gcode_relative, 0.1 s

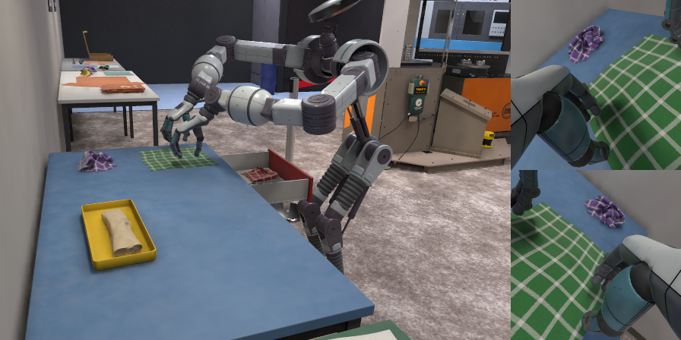R 782 -134 907, 1 -1 -100, 98 20 0, 47, tips 21 25 153, 30 92 155, 5 92 155. L 789 91 907, 0 0 -100, -99 16 0, 47, tips 21 -24 154, 30 -91 155, 6 -92 154. Base. Camera 1183 1774 1433, -36 -87 -33, -93 37 4

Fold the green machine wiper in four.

T1 G91 G1 X8.8 Y-0.5 Z-4.2 A-0.1 B0.0 C-3.1 S46.6
T2 G91 G1 X6.1 Y-0.1 Z-4.5 A0.0 B0.0 C3.3 S46.8
